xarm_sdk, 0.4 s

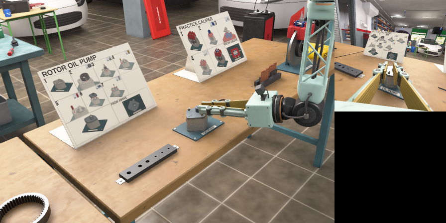R 729 -397 104, 93 32 -18, 32 -95 -1, 20. Base. Camera 60 378 644, 66 -58 -47, -68 -73 -6
arm.set_servo_cartesian([729.3, -396.8, 103.9, -177.2, -79.8, 16.0])
arm.set_gripper_position(95)
base.move(0.0, 0.0, 0.0)

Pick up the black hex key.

arm.set_servo_cartesian([739.4, -430.5, 132.0, -139.9, -73.9, -9.9])
arm.set_gripper_position(66)
base.move(0.0, 0.1, 0.0)
